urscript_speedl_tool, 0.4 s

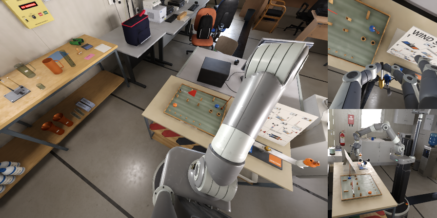R 585 617 459, -1 100 3, 99 2 -17, 3, tips 0 -14 175, 30 94 176, 0 12 178, -30 95 176. Base. Camera 925, 0 85 53, 100 0 0

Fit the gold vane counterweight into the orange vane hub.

speedl(in_tool([-0.141, 0.187, 0.020, -0.05, -0.04, 0.93]), a=5)
rq_move(255)
set_thumb([0.000, 0.000, 0.000])
set_index([0.000, 0.000, 0.000])
set_middle([0.000, 0.000, 0.000])
set_ring([0.000, 0.000, 0.000])
set_base([0.000, 0.000, 0.000])
